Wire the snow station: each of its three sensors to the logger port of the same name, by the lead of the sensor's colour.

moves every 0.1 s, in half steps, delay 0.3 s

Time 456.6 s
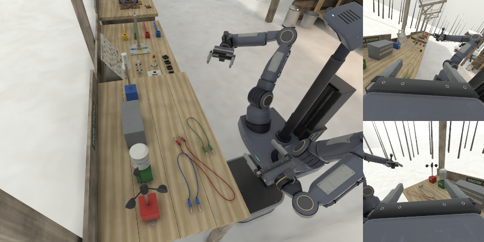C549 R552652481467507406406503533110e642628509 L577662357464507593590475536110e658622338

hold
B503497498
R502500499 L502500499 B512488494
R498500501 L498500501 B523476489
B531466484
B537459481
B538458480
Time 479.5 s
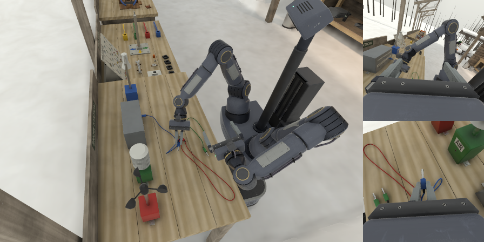C549 R500731409495577436400500508013e549628471 L540662380473507596593475528110e619622355

R463500607500532500500
R461502611500534500500
R462502608500534500500
R463502607502534499500
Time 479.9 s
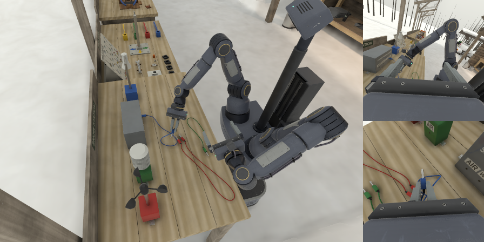C549 R492732431480577439405500532013e550625482 L540662380473507596593475528110e619622355

R463500607503532501500e501500523
R463502609501532502500e497502521
R463502609500534500500
R462502612500534500500
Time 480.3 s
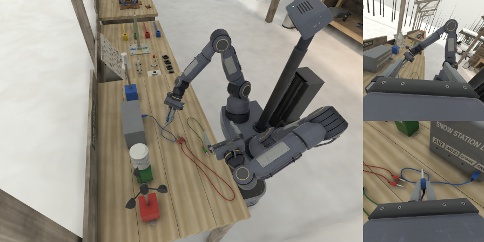C549 R484732453466577446416501554013e551625490 L540662380473507596593475528110e619622355

R463500609500534500500
R461500611501534502500
R462502608500534500500
R459504607500534500500
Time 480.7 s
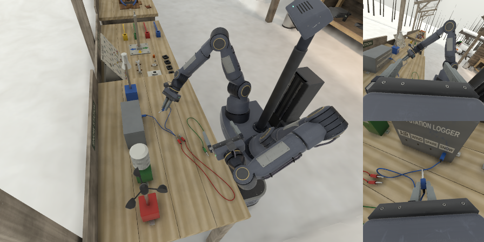C549 R476733476454577456431500572013e550625495 L540662380473507596593475528110e619622355

R454506608500534500500
R452510604501534502500e461528502
R445514602501534502500
R440518591501530502500
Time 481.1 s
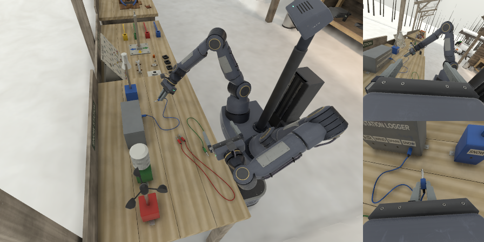C549 R468734499445577468450501587013e546628499 L540662380473507596593475528110e619622355

R434524571500518500500
R436528545
R447526521
R465518505
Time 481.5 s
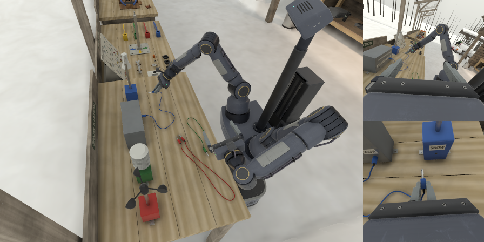C549 R456737520439577482472500596013e537635500 L540662380473507596593475528110e619622355

R482508498
R494502499501502502500
hold
hold
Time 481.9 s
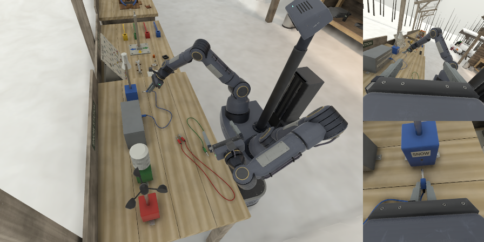C549 R445742526439577483474501597013e528645501 L540662381473507596593475528110e619622355

hold
hold
hold
R502498499
hold
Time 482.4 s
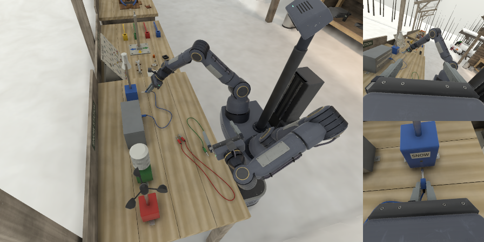C549 R444743526438577484475500597013e527646500 L540662381473507596593475528110e619622355

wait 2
R492498496
R482498491500498500500
R476498490501498497500
R477498494
R481498496
R484498494
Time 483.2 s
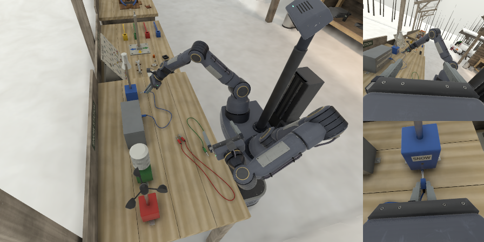C549 R441743524439577483474500597013e527646500 L540662381473507596593475528110e619622355

R481498493
R477498491
R472498490
R469498490
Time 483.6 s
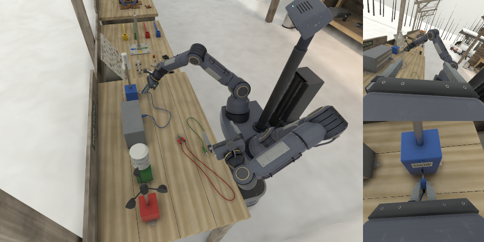C549 R437743524439578484474500597013e524649498 L540662381473507596593475528110e619622355

R469498490
R468496488
R474498491
hold
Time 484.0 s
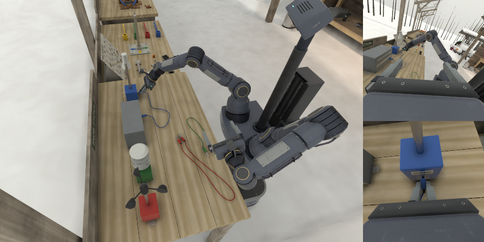C549 R432743522440578484474500597013e522653496 L540662381473507596593475528110e619622355

hold
hold
R493496497e502500499
R504498499e506494501
hold
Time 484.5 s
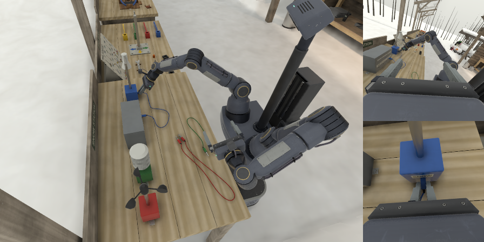C549 R430743522441579484474500597013e520655495 L541662381473507596593475528110e619622355

hold
R503496498
hold
R503498498498500501516 L501502502500500500460
